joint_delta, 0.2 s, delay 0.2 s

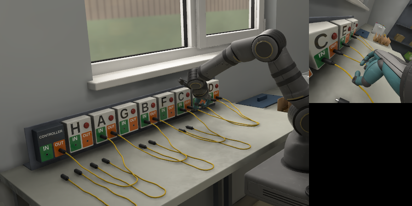R joints -37 21 -30 103 -42 55 139, 532 -36 71, 44 -5 -90, -11 -99 0, 11, tips 14 23 90, 14 56 91, 5 36 62. Torso joints 449. Base. Camera -387 1073 487, 71 -66 -25, -69 -72 -6

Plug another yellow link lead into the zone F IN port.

R397542550489514573624501t500500500i500500500m500500499 B500500500
